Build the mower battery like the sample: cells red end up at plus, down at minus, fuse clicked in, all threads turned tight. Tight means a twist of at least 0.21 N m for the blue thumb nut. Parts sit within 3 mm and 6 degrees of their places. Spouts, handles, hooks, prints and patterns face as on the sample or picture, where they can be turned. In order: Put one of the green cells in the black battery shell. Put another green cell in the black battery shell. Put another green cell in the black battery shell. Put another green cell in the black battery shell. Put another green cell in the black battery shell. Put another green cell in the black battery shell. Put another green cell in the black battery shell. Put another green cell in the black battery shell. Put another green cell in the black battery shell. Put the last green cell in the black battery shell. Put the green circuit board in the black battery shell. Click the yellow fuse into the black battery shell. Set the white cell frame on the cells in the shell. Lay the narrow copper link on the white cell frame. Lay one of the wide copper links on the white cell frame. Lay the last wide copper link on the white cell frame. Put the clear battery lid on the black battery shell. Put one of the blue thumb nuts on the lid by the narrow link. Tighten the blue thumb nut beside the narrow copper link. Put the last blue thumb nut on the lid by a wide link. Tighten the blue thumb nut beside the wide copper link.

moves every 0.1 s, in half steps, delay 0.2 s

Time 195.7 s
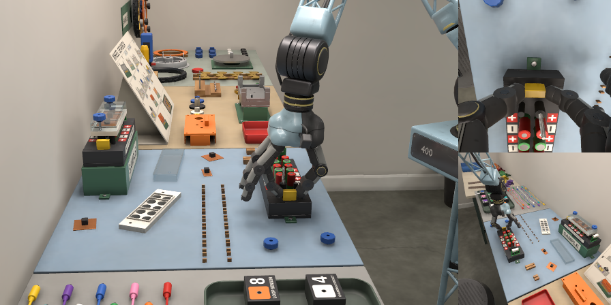C520 R531624527495600500400495495025t500476675i530595676m500523678r470595676e585473591

Rt500499499i500502499m500500499r500502499
Rt500496499m500503499
Rt500496500m500504500
hold
Ri500512494r500512494
R500490500t500498501i500516491r500517490
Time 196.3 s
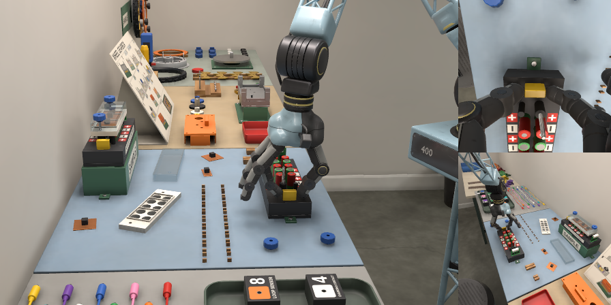C520 R531624527495600500400495495031t500472674i530596675m500527677r470596676e585473591

R500470500t500498501i500521487r500520488e522490505
R492462500t500498501i500517488r500515489e525490509
R476470501500504500500i500512491m500501501r500512491e508500508
R448482504500508498500i500507494e481514508
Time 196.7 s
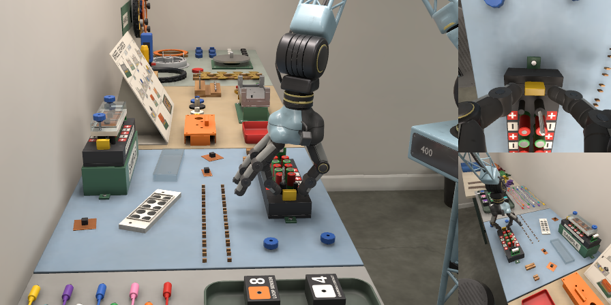C520 R531622527495600500400495495035t500470675i530611667m500528678r470611667e587472592

R417484505500512498500i500504497r500505496e461526511
R393484506500514498500t500496500m500504500r500504496e443538511
R378488505502516498500t500492500m500507500e434546507
R372496507502518498500t500489500m500510500e427552503
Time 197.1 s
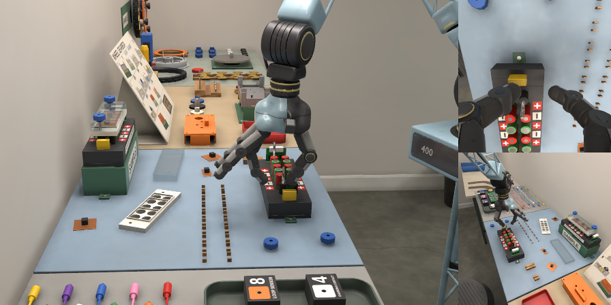C520 R522617528496600500400496500037t500469676i530623658m500529678r470622659e585473594

R370502505500518500500t500488500m500511500e423554497
R370506505500518500500t500488500m500512500e424556493
R370510505500518500500t500489500m500510500e424560489
R372520507500518500500e423564485
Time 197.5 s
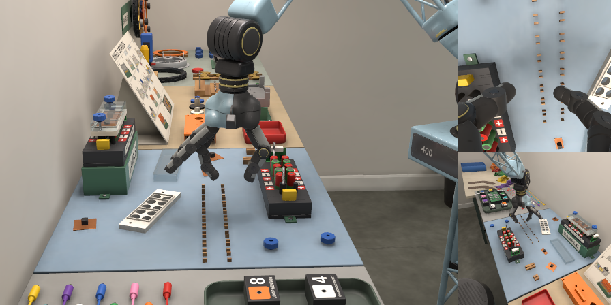C520 R497615529498600500401498512055t500460676i530624657m500538678r470624657e571484595

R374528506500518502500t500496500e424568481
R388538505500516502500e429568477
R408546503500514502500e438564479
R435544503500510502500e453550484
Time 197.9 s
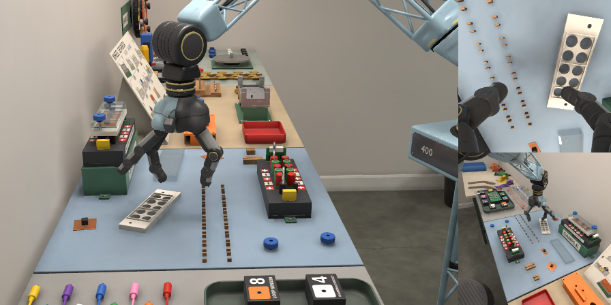C520 R471619531500600500403500525075t500450676i530624657m500548678r470624657e555497593

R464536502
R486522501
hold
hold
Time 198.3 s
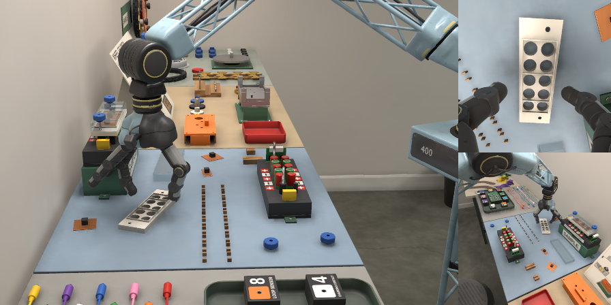C520 R457627532500600500405501532075t500450676i530624657m500548678r470624657e544509590

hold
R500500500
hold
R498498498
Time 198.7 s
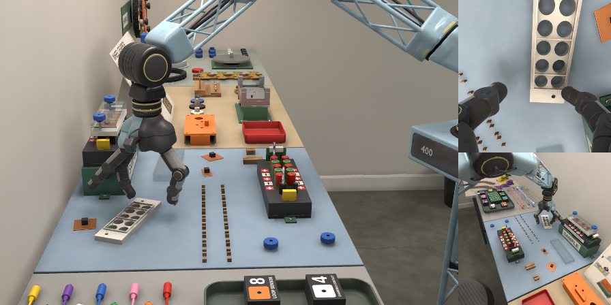C520 R457628532499600500405500532075t500450676i530624657m500548678r470624657e544509589

R491494490
R483490479
R471490464
R463492455e469524464
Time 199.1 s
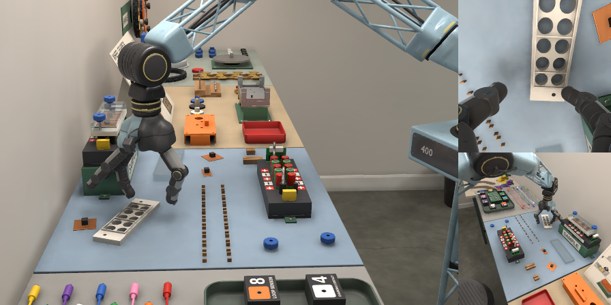C520 R456628531499600500405499532075t500450676i530624657m500548678r470624657e544509589

R460500450e467530462
R463506457e470530466
R475510473
R489510486
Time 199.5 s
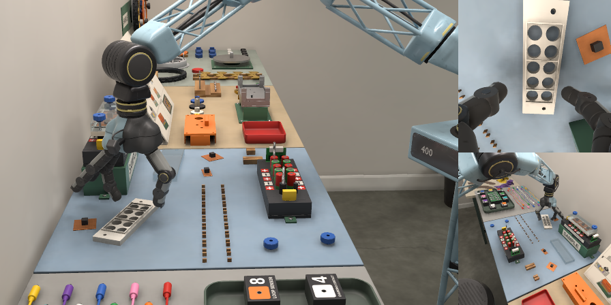C520 R450627523500600500405500532075t500450676i530624657m500548678r470624657e539513583

R497508497
R500502498
hold
hold
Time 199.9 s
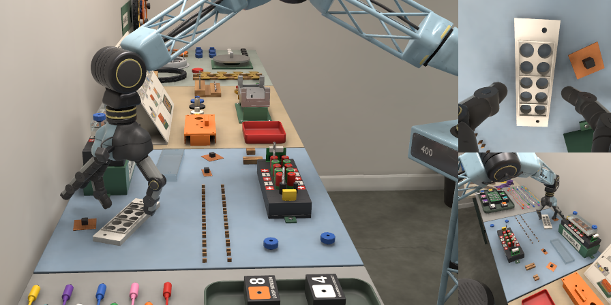C520 R446628519500600500405500532075t500450676i530624657m500548678r470624657e536516579

hold
R500506500
R500516500
R500526500
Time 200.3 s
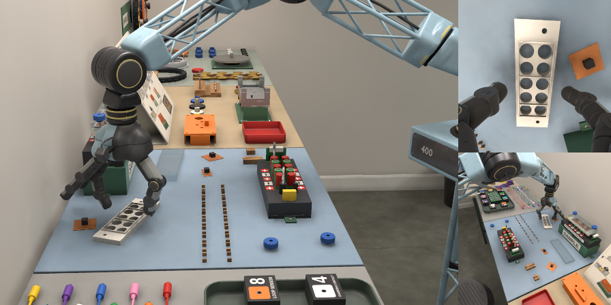C520 R446628519499600500405499532075t500450676i530624657m500548678r470624657e536516579

R500530500
R502524500
R502518500t500502500m500498500
R500510500t500505500m500495500
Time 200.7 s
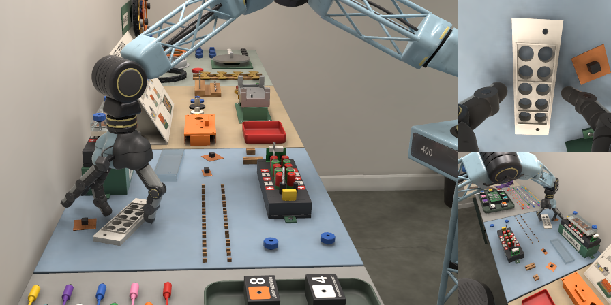C520 R446633519499600500405499532075t500450676i530624657m500548678r470624657e535518579

hold
Rt500505500m500495500
Rt500505500m500495500
Rt500505500m500495500
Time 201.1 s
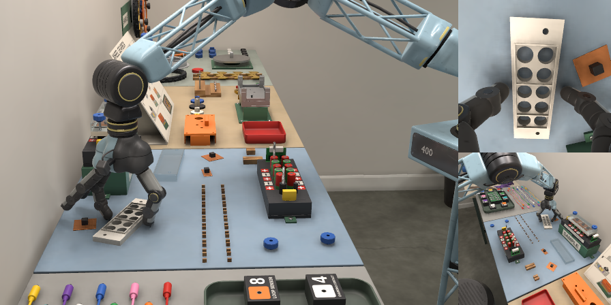C520 R446635519499600500405499532070t500453676i530624657m500546678r470624657e534519578

Rt500505500m500495500
Rt500505500m500495500
Rt500505500m500495500
Rt500505500m500495500
Rt500505500m500495500
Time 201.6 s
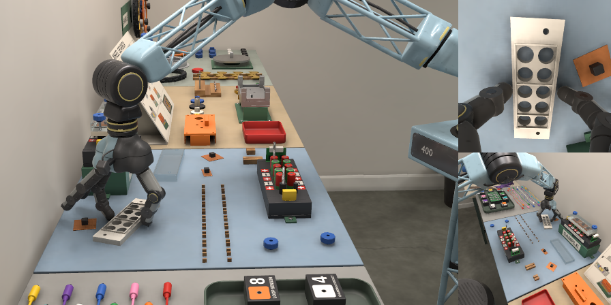C520 R446635519499600500405499532061t500457676i530624657m500542678r470624657e534519578

Rt500505500m500495500
Rt500502500m500497500
Rt500505499i500496503m500491499r500496503
Rt500509498i500493506m500486497r500493506
Rt500510498i500493506m500484497r500492506
R502502500t500511498i500492506m500484497r500492506
